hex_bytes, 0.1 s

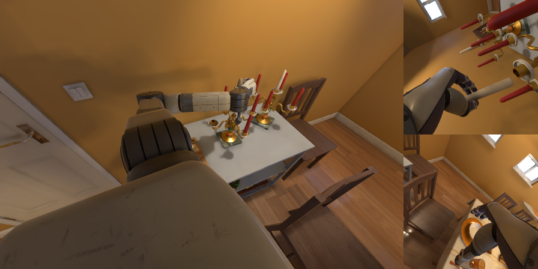R 546 286 -235, 1 100 2, 90 -1 43, 96, tips 15 -12 123, 21 106 124, 4 106 125, -13 107 122, -28 104 102. L 188 402 642, -26 30 92, -96 -1 -27, 14, tips 15 -31 124, 24 -60 126, 6 -60 125, -10 -43 56, -22 -42 51. Base. Head 66 50. Camera 1601, 0 77 64, 100 0 0

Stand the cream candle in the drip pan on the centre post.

800800800800800800000800800800800800800800800800800800800800800800805803806800800800FEA800800800800800800800800800800800800800800800800800800800800
